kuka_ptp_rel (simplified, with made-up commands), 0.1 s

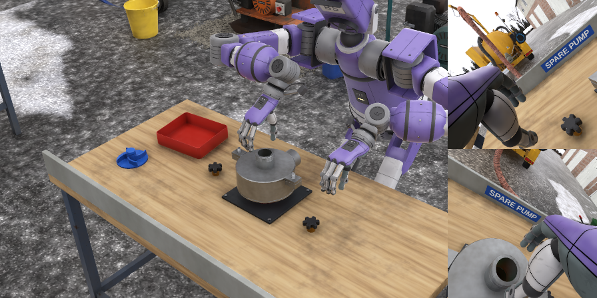R joints 129 26 -85 114 -120 97 -86, 518 -18 195, 3 1 -100, 99 -16 3, 71, tips 14 4 124, 21 90 126, 4 90 126, -13 91 122. L joints 104 77 -77 137 28 -63 68, 515 241 153, 39 4 -92, -92 9 -39, 52, tips 15 -13 124, 21 -80 125, 4 -80 126, -13 -81 122. Torso joints 357. Base. Camera 1634 1051 1200, -56 -62 -55, -70 71 -8

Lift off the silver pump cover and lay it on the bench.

R: PTP_REL {A1 0.01, A2 -0.27, A3 -0.02, A4 -0.24, A5 -0.01, A6 0.01, A7 0.03}
R: GRIP(71.5)
L: GRIP(52.6)
